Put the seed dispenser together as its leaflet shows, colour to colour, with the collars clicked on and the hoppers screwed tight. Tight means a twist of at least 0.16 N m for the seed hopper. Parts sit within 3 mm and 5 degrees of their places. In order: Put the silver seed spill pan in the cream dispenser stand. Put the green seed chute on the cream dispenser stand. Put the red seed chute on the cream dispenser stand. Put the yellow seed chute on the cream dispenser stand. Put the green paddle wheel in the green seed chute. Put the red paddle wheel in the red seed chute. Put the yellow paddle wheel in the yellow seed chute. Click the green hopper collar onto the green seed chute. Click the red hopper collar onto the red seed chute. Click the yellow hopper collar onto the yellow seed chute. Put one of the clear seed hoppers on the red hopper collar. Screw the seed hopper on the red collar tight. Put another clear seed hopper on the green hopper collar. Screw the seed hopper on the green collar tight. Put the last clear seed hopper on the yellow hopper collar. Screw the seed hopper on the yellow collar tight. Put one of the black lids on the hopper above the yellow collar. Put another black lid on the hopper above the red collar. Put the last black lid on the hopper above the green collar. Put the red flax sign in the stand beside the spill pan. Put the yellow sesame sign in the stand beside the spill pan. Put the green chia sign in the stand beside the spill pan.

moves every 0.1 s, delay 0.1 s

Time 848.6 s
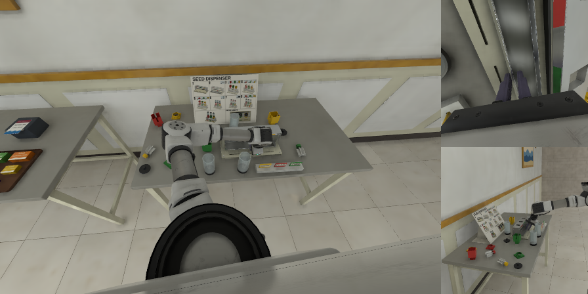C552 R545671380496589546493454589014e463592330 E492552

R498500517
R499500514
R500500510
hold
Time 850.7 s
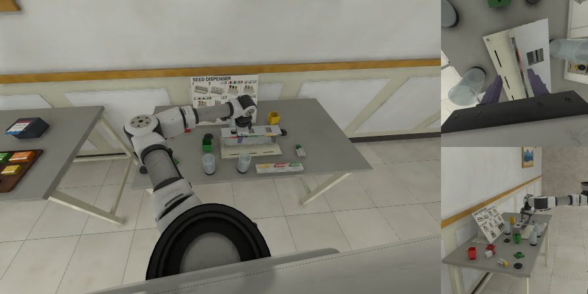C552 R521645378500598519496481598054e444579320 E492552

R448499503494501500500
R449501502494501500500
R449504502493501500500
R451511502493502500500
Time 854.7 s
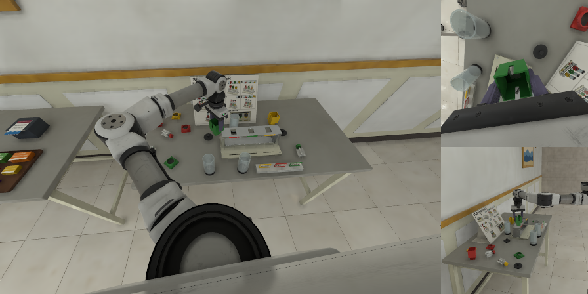C552 R498631383500600500435500576052e438571315 E492552

R552499511501469500500e536502525
R551502512501469500500
R551503513500469500500
R550502514500469500500
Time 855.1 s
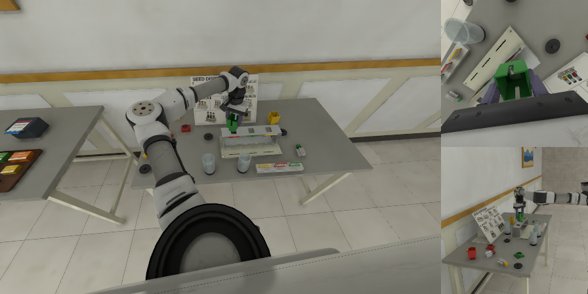C552 R519630387499600500409500541052e453570326 E492552

R549503514501470500500
R542512512501475500500
R533521510500482500500
R519517506500491500500
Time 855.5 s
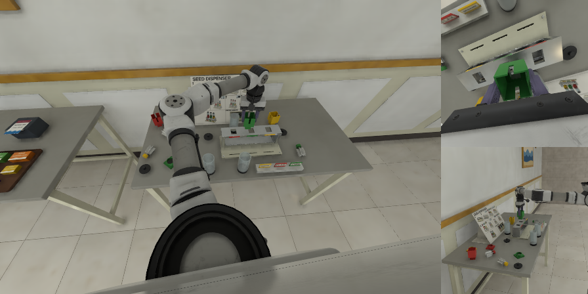C552 R539632393499600500400499501052e470571333 E492552

R507507502
hold
hold
hold
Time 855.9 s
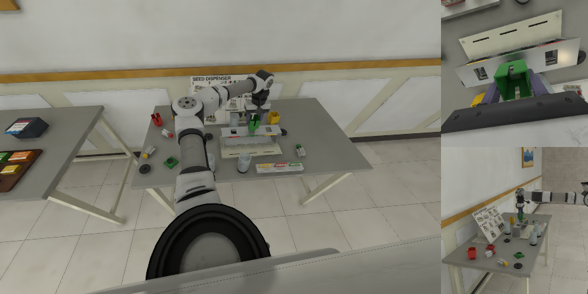C552 R544636394499600500400499493052e476573335 E492552

R500502501500499499500
R500504501
R500506501
R500506500
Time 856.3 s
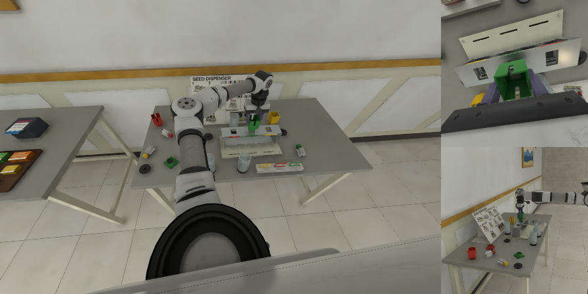C552 R543637394500600499400500492052e475574335 E492552

R500506500
R500505500
R500505500
R500505500
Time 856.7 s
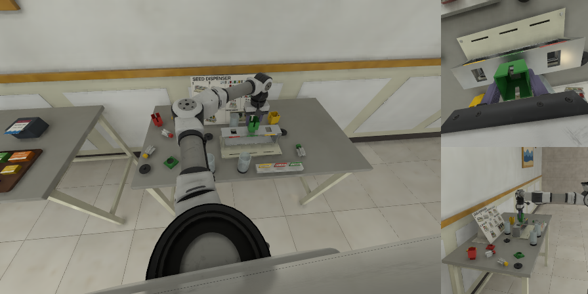C552 R544640395500600500400500492052e475575335 E492552

R500506500
R500505500
R500505500
R500505500
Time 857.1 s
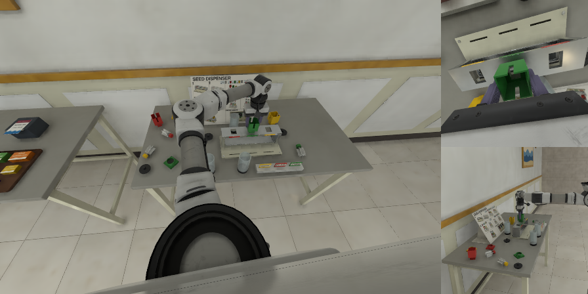C552 R544642394500600499400500492052e475576335 E492552

R500506500
R500505500
R500505500
R500505500
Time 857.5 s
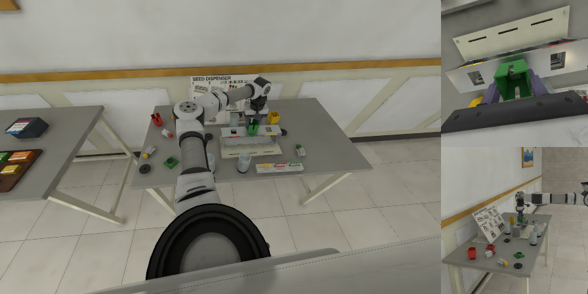C552 R544644395500600500400500492052e475577335 E492552

R500506500
R500505500
R500503500
hold
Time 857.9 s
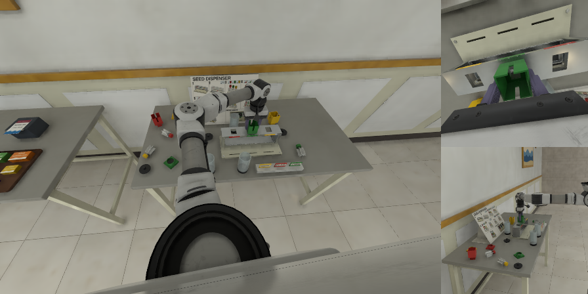C552 R544646395500600500400500492052e476578335 E492552

hold
R500502500500500500514
hold
hold
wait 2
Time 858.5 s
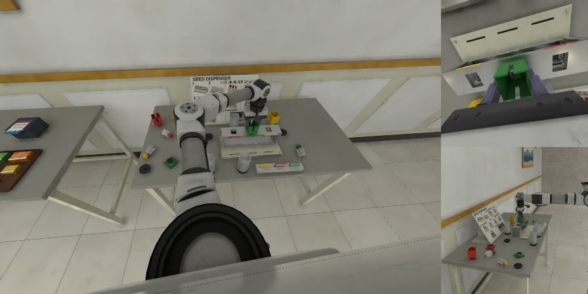C552 R544646395500600500400500492056e476578335 E492552

hold
R500495500
R500486500
R499474500
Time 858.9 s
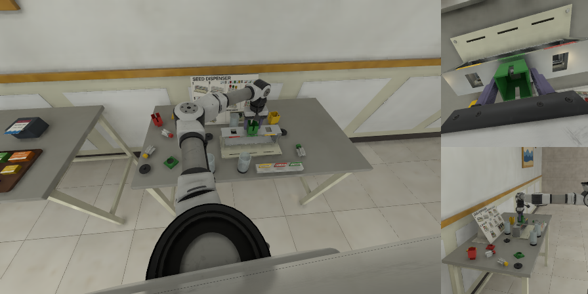C552 R544645395500600500400500492066e476578335 E492552

R499461500
R496453499500500499506
R488452498
R474464496500502500500
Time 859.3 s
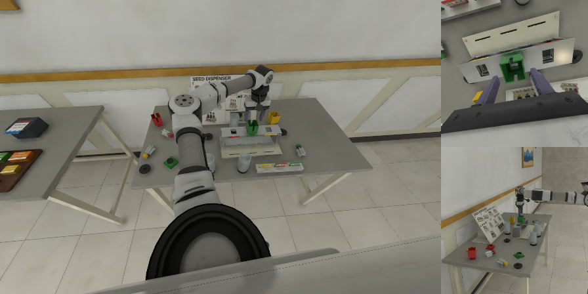C552 R542629394501600500400501492066e474571334 E492552

R458483493500506500500
R448500491500510500500
R444509490499512500500
R445513490499513500500
